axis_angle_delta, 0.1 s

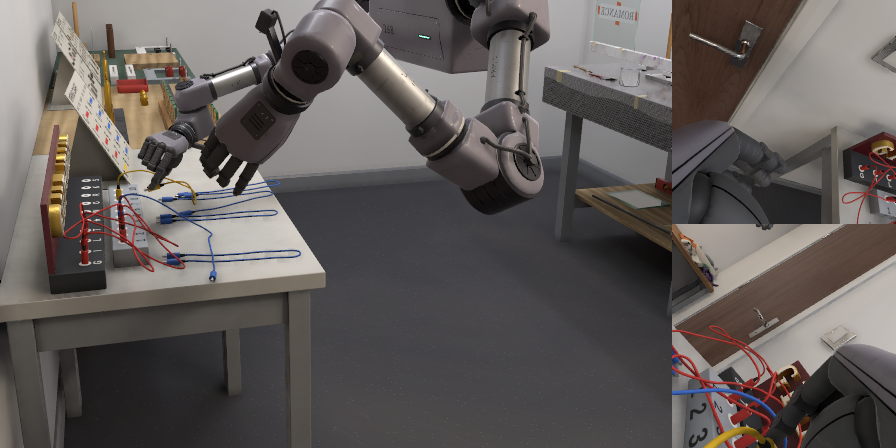R 448 -439 107, 60 24 -76, 39 74 55, 0, tips 13 36 124, 21 57 127, 5 44 68, -12 41 60, -27 39 55. L 498 250 369, -33 -83 -46, -84 3 55, 96, tips 15 12 123, 26 -105 124, 5 -106 125, -16 -106 122, -40 -102 103. Base. Camera 905 1316 648, -43 -84 -34, -89 46 0

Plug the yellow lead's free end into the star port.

right position: 1.7 -0.3 1.5; rotation: 0.59 0.40 -0.70 15.7; thumb: 0.2 0.8 -0.2; index: 0.0 -0.8 -0.3; middle: 0.0 0.0 -0.1; ring: 0.0 -0.1 0.0; little: 0.0 0.0 -0.2
left position: 0.0 0.0 0.0; middle: 0.0 0.0 0.0
base: 0.0 0.0 0.0
